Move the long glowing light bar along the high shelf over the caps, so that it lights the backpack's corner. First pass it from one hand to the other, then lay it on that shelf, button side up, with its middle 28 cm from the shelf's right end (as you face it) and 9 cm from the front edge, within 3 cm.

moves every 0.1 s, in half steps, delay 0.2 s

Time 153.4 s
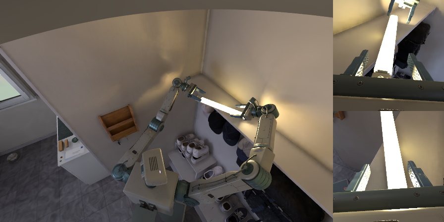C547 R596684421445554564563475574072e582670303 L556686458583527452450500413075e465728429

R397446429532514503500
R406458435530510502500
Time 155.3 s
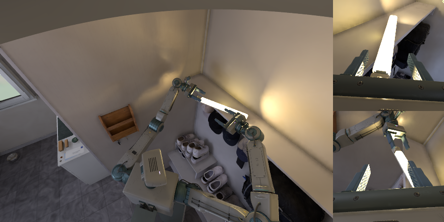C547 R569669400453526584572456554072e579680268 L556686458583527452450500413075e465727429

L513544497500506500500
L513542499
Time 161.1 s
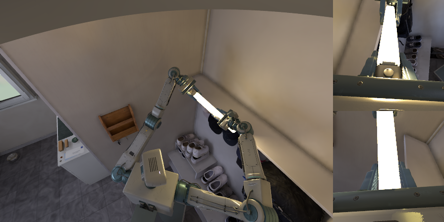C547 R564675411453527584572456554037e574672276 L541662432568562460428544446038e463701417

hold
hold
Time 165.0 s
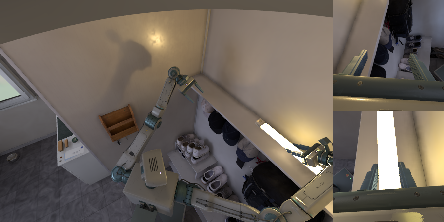C547 R653684346472566570587486548037e601699276 L541662432567562460428544446080e463700417

R507546477
R498536491
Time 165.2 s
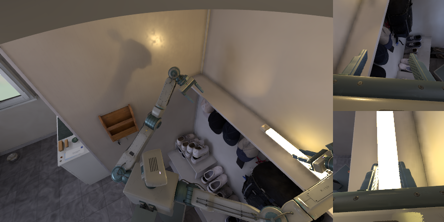C547 R656687342473568568588488546037e601701275 L541662432567562460428544446080e463700417

R494520499
R492508500500500500525
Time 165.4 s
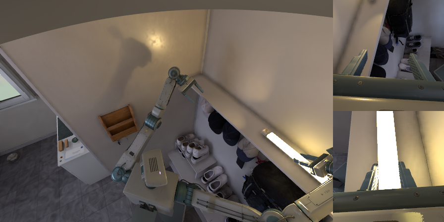C547 R657693339473569567588489546037e604707272 L541662432567562460428544446080e463700417

hold
hold
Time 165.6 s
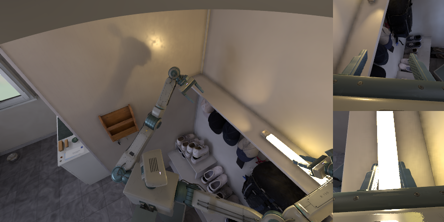C547 R657695339473569567588489546037e604709272 L541662432567562460428544446080e463700417

hold
hold
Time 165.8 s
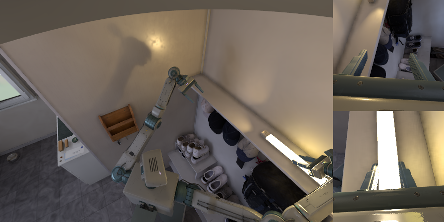C547 R657695339473569567588489546037e604709272 L541662432567562460428544446080e463700417

hold
hold
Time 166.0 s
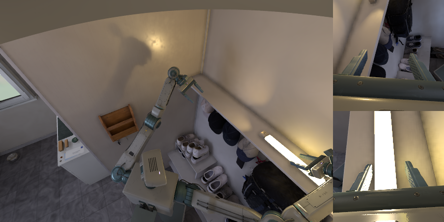C547 R657695340473569567588489546062e604709272 L540662432568562460428544446080e463700417

hold
hold
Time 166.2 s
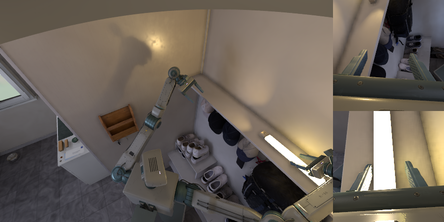C547 R657695340473569567588489546062e604709272 L541662432567562460428543446080e463700417

hold
hold
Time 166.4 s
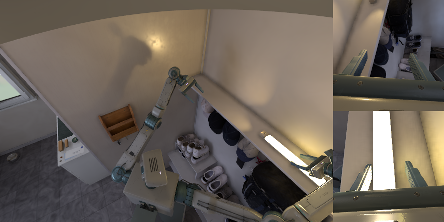C547 R657695340473569567588489546062e604709272 L541662432567562460428543446080e463700417

L495500497
R498498498 L495500497
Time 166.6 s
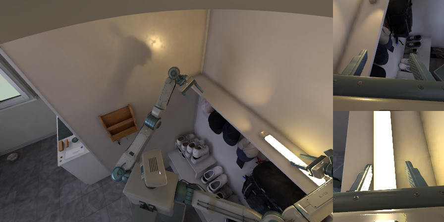C547 R657695340473569567588489546062e604709272 L541662432567562460428544446080e463700417

hold
hold
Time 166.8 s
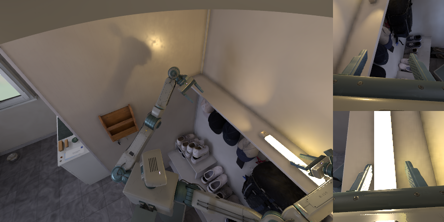C547 R657695340473569567588489546062e604709272 L540662432568562460428544446080e463700417

hold
hold
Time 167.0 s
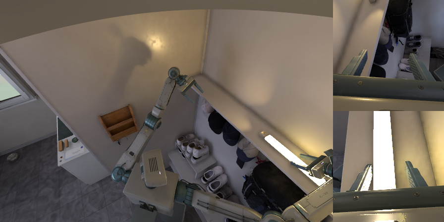C547 R657695340473569567588489546062e604709272 L541663432567562460428543446080e463701417

R484476507
R473454519
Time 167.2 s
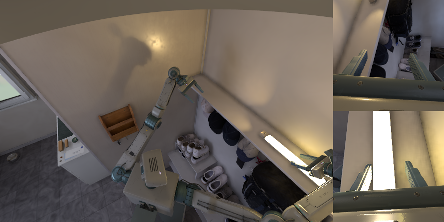C547 R657695340473569567588489546062e604709272 L541663432567562460428543446080e463701417

R451434536500500498500
R432426551
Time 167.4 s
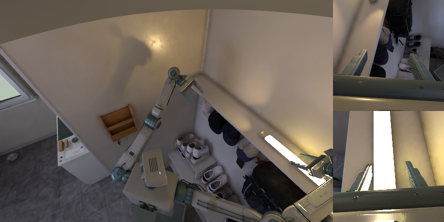C547 R656692341473569567588489546062e603706272 L541663432567562460428543446080e463701417

R412428557 L492498500
R402438555
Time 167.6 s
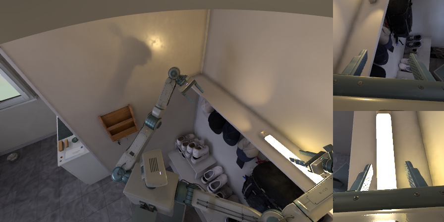C547 R653688343473569567588489546062e602704273 L541663432567562460428543446080e463701417

R402452544
R411466534
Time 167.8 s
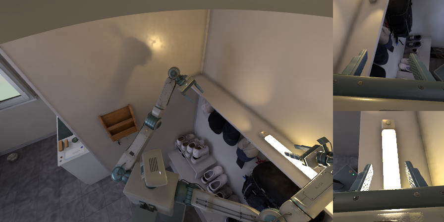C547 R644681350474570567588489546062e597697273 L540663433567562460428544446080e463700417

R425476523
R442484514
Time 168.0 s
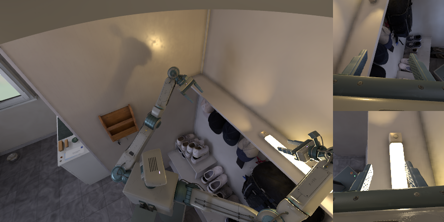C547 R638678353474570567588488546062e596695272 L540662433568562460428544446080e463700417

R461490508
hold
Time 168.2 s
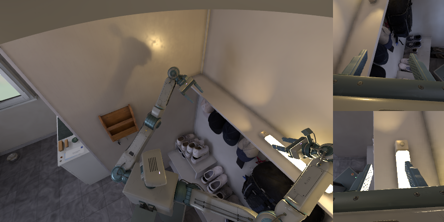C547 R632677355474569567588488546062e594694270 L540662432567562460428544446080e463700417

hold
hold
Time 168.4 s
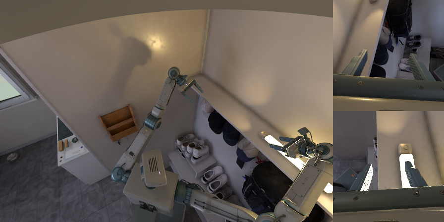C547 R629676356474569567588488546062e593694269 L541662432567562460428544446080e463700417

hold
hold
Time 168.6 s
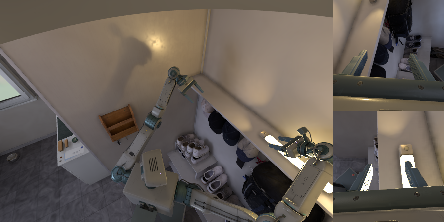C547 R629676356474569567588488546062e593694268 L540663432567562460428544446080e463700417

hold
hold
R497498495
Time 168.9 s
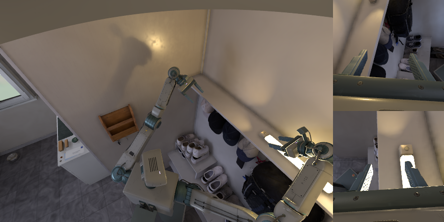C547 R629676356474569567588488546062e593694268 L540663432567562460428544446080e463700417

hold
hold
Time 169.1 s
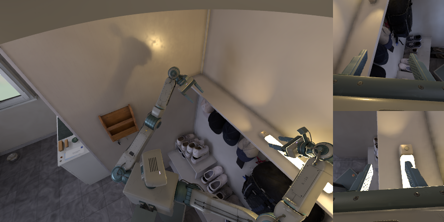C547 R629676356474569567588488546062e593694268 L540663432567562460428544446080e463700417

hold
R495496497
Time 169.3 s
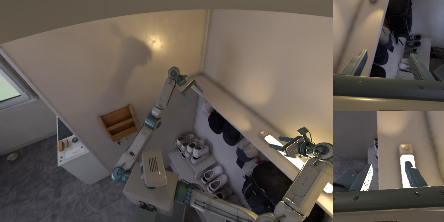C547 R629676356474569567588488546062e593694268 L540663432567562460428544446080e463700417

hold
hold
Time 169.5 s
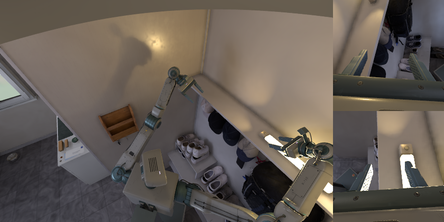C547 R629676356474569567588488546062e593694268 L540663432567562460428544446080e463700417

hold
hold
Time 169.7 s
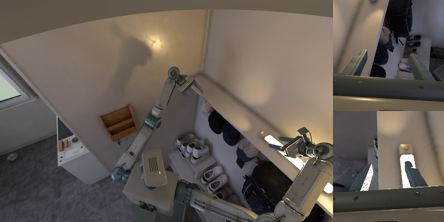C547 R629676356474569567588489546062e593694268 L541663432567562460428544446080e463700417

hold
hold
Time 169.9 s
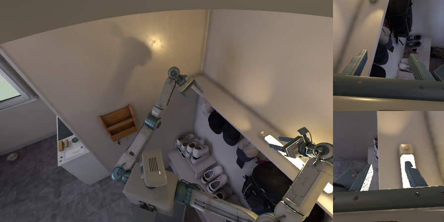C547 R629676355474569567588488546062e593694268 L540663432567562460428544446080e463700417

done
